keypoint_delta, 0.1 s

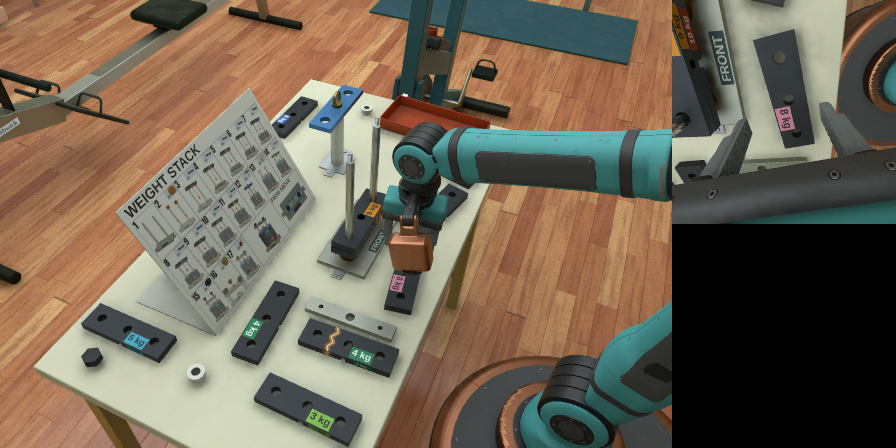R 140 815 763, -2 100 2, 96 2 -28, 74. Base. Camera 914, 0 71 71, 100 0 0

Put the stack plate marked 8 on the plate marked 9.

R498543494504502495505498497 B500500500
